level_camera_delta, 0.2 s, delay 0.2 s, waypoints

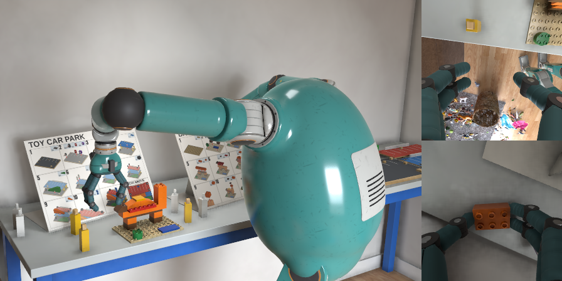R 99 692 2211, 1 100 -1, -43 0 -90, 44, tips 0 -31 145, 12 30 147, -12 31 146. L -279 554 1431, -1 100 0, 81 1 59, 57, tips 0 38 146, 12 -36 146, -12 -36 147. Base. Camera 714, 1 25 97, 100 -3 0

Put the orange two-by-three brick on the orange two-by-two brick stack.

R499494499501499501485t500505499i500496499m500496499 L500500500t500500499i500500500m500500500 B500500500
